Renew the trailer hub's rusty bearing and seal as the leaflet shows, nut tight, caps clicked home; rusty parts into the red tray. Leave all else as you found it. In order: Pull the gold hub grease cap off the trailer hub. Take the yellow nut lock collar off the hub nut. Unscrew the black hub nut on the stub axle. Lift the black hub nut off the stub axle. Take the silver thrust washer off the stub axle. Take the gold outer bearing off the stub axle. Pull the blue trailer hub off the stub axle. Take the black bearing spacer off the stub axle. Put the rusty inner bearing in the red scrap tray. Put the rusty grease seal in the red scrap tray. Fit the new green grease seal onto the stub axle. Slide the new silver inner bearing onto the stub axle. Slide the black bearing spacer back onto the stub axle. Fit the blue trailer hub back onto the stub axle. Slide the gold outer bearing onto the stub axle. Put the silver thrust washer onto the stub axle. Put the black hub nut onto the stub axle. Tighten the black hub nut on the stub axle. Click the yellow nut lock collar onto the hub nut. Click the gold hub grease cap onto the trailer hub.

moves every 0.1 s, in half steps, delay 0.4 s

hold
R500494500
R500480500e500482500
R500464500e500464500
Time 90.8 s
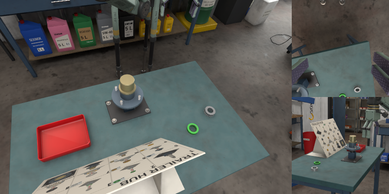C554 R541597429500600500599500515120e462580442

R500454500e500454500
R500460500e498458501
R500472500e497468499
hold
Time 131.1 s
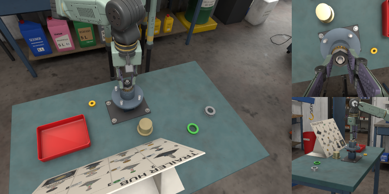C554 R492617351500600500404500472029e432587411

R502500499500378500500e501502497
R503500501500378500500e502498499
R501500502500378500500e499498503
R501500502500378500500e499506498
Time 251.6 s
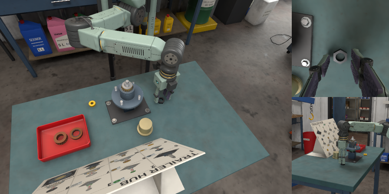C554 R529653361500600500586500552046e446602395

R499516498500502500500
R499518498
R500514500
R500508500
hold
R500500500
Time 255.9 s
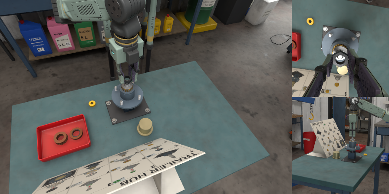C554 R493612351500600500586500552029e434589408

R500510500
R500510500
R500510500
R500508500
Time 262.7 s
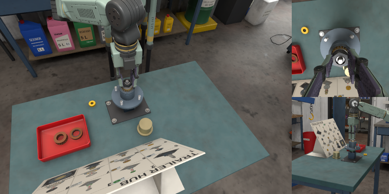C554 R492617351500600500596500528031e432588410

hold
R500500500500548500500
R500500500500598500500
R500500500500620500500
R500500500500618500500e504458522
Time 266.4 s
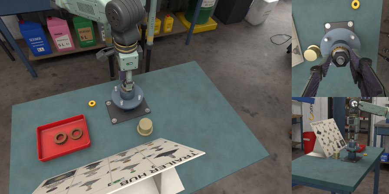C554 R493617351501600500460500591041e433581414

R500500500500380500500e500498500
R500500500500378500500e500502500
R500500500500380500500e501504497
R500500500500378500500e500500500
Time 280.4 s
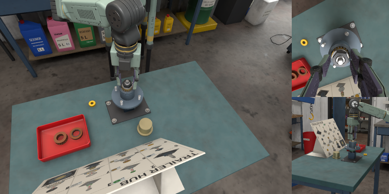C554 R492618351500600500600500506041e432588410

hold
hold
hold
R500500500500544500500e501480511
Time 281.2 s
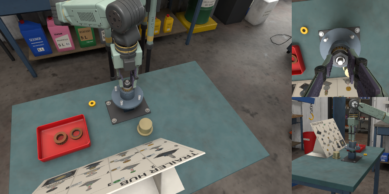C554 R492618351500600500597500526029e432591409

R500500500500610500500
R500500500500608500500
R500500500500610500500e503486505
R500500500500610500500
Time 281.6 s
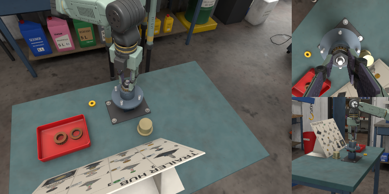C554 R492618351500600500592500461029e432585412

R500500500500608500500e502500499
R502500499500610500500
R502500499500612500500e500506496
R502500499500610500500
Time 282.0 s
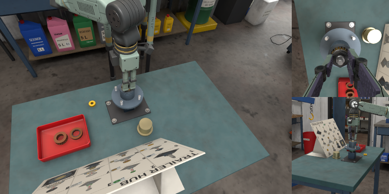C554 R492618351500600500537500407029e433579415

R502500499500608500500e498506496
R502500499500608500500e500500500
R502500499500608500500e498508496
R502500499500608500500e501498502
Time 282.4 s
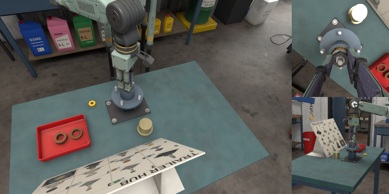C554 R492618351500600500460500409029e433579416

R502500499500608500500e499504498
R500500500500610500500e501496502
R500500500500610500500e499502498
R500500500500608500500e501496502
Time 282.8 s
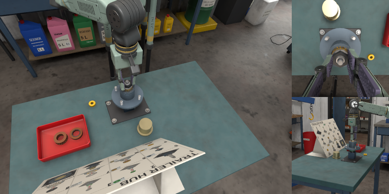C554 R492618351500600500404500472029e433579415

R500500500500608500500e499504498
R500500500500610500500e501496502
R500500500500606500500e499504498
R500500500500584500500e499504498
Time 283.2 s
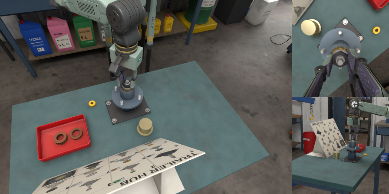C554 R493618351500600500412500548029e433579415

R500500500500558500500
R500500500500542500500
R500500500500538500500
R500500500500500500500
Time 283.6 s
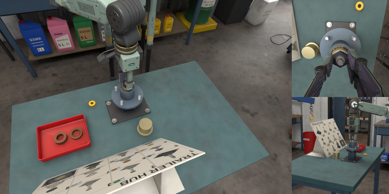C554 R493618351500600500468500595029e433579415

hold
hold
hold
hold
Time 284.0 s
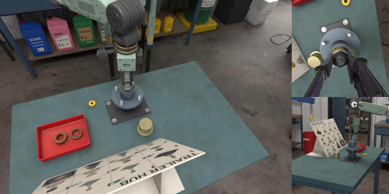C554 R493618351500600500495500600029e433578416

R500500500500498500512
hold
R500500500500498500500
hold
hold
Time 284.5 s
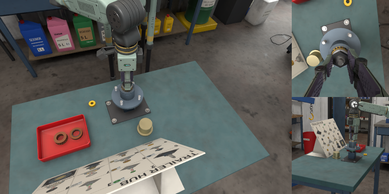C554 R493618351500600500489500599029e433578416

R500488500
R500468500
R496458500500498500500
R487458502500496500500
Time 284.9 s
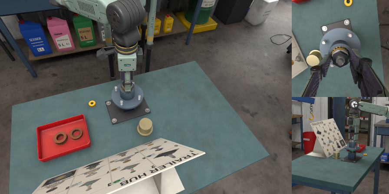C554 R493618351500600500488500599041e433578416

R466474503500488500500
R438498505500478500500
R414522505500468500500
R407536504500462500500
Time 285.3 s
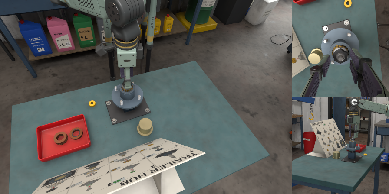C554 R492613351500600500487500599041e435576416

R408550506500456500500
R410560507500450500500
R421570507501450502500
R433580503501452502500e463546529
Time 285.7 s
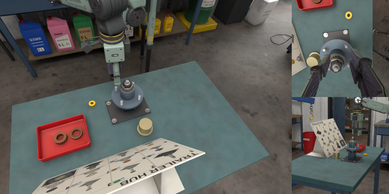C554 R481612351500600500473500596041e429578420

R450588502500456500500e470534530
R466588503500462500500e474538524
R479576503498472501500
R492558502498482501500
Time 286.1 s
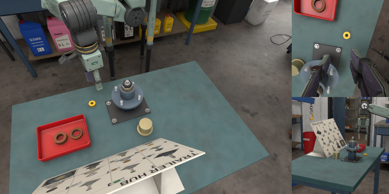C554 R462624353500600500443500582041e418589427

R497532499500492500500
R500512500
hold
hold
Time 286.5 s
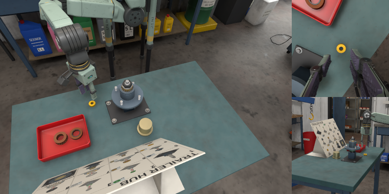C554 R455641353500600500422500563041e413597431

R500520500
R500540500
R500546500
R500538500
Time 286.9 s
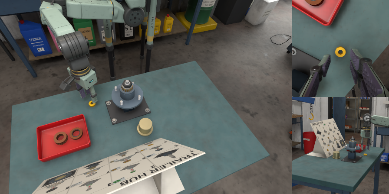C554 R454646353500600500420500560041e412600432

R500528500
R500518500
R500510500
R500506500
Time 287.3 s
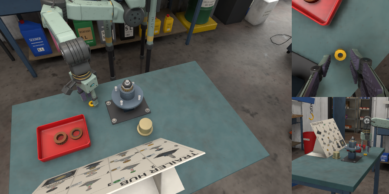C554 R454652353500600500420500560041e411603432

R500504500
hold
R500500500500500500474
hold
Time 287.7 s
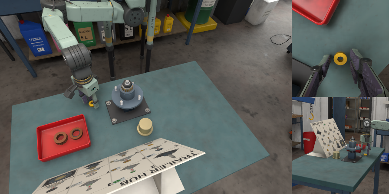C554 R454656353500600500420500560042e411605432

hold
hold
hold
hold
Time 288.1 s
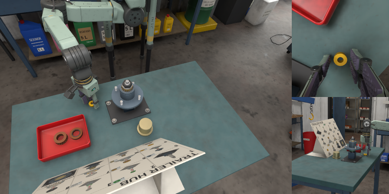C554 R454657353500600500420500560042e411605432

hold
hold
hold
hold
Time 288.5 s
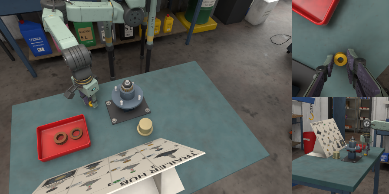C554 R454657353500600500420500560026e411605432

R502482499
R504462498
R511434490
R520416482
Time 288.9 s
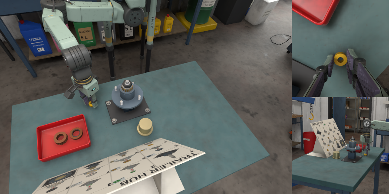C554 R454657353500600500420500560025e411605432

R532406474
R544406470
R552410471
R561414475
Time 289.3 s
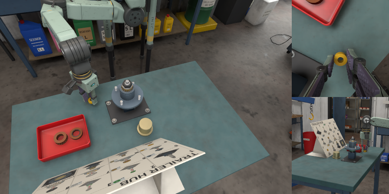C554 R456647352500600500420500560025e412601431

R569416483
R574422492
R580432504
R583444516e542470476
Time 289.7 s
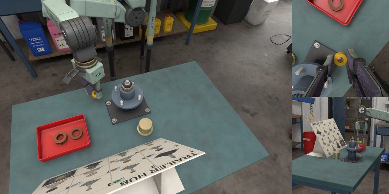C554 R463630347500600500420500560025e420591423

R576466524
R562488528
R537508522
R519514513
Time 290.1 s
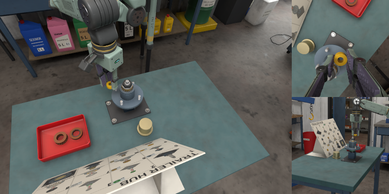C554 R481612345500600500420500560025e431581416

R507512506
hold
hold
hold
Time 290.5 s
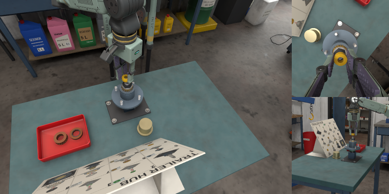C554 R492610350500600500420500560025e435578414

R500502500
R500506500
R500510500
R498510501
R498510501
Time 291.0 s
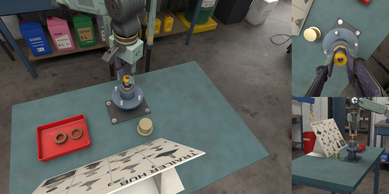C554 R493611351500600500420500560025e435579414

R500510500
R500510500
hold
hold
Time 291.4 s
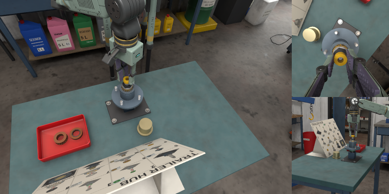C554 R492613351500600500420500560025e434580414

R500500500
hold
R500504500
R500510500
R500516500
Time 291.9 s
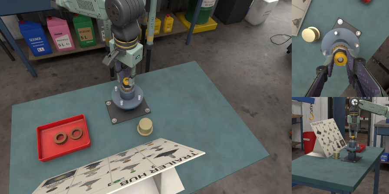C554 R492614351500600500420500560025e433580414

R500522500
R500526500
R500528500
R500528500
hold
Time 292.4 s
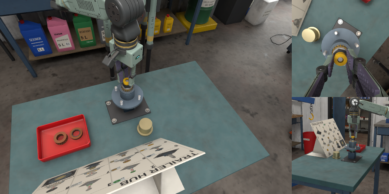C554 R492615351500600499420501560025e433580414

R500522500
R500510500
R501506502
hold
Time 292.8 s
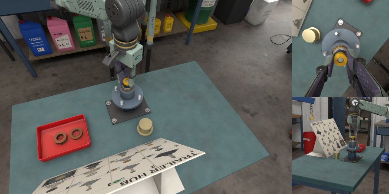C554 R492615351501600499420501561025e433581414

hold
R501500502
R501496502
hold
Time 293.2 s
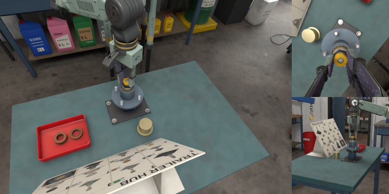C554 R492615351501600499420501561025e433581414

hold
R500500500500500500500
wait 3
R500500500500500500512
hold
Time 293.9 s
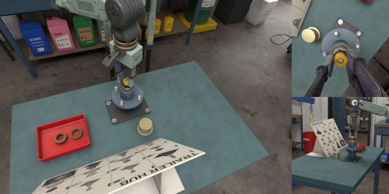C554 R492615351501600499420501561025e433581414

hold
hold
R500492500500500500528
R500474500501498502500
R506462493501492502500
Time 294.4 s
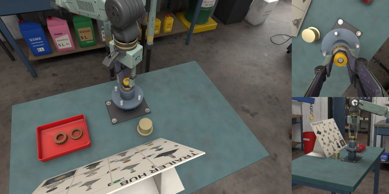C554 R493615351501600500420501561033e433581414

R519462475500480500500
R534474455500466500500
R550490432500444500500
R558514422500428500500
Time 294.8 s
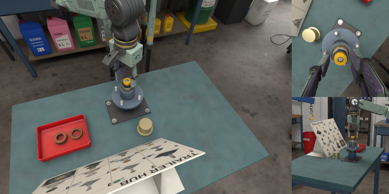C554 R492613351500600500420500560048e434579414

R557540424498418501500
R546564438498416501500
R533586453497414499500
R524600466497416499500
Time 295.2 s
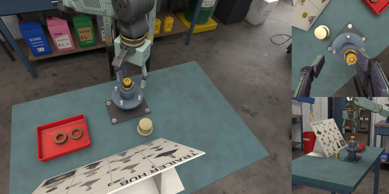C554 R499607342500600500408500539065e444579406

R515602480498428501500
R507592488498440501500
R502568495499462498500
R499546498499480498500
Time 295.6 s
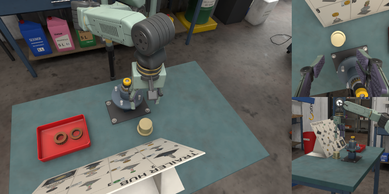C554 R509619329500600501402500479065e455588395

R500520500500492500500
hold
hold
R500500500
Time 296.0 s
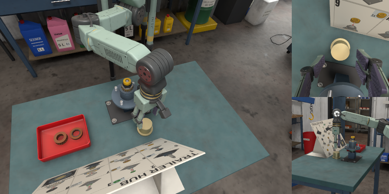C554 R511637326500600500420500440065e454598392

R500508500
R501528502
R499546503
R501556502
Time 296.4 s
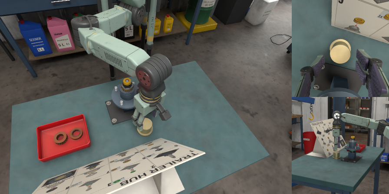C554 R511640326500600500422500437065e453599392

R500552500
R500540500
R500524500
R500516500
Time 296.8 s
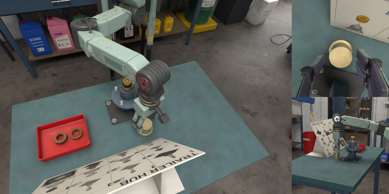C554 R511646326500600500422500438065e452602392

R500510500
hold
hold
R500500500499500498473
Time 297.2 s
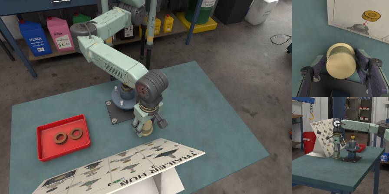C554 R511654326500600500422500438065e450606392

hold
R500500500500500500500
R500500500
hold
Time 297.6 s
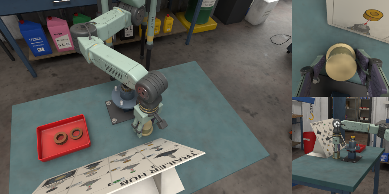C554 R511655326500600500422500438065e450606392

hold
hold
hold
hold
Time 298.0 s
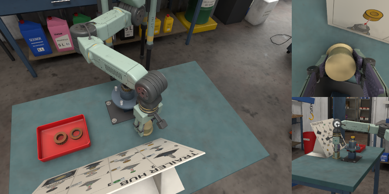C554 R511655326500600500422500438050e450606392

hold
R500484500
R500464500
R500434500500498500500
R499416503500496500500
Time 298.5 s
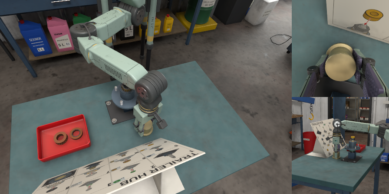C554 R511655326500600500422500438049e450607392

R496402506500494500500
R494398510501492502500
R491400513500490500500
R486400518500490500500
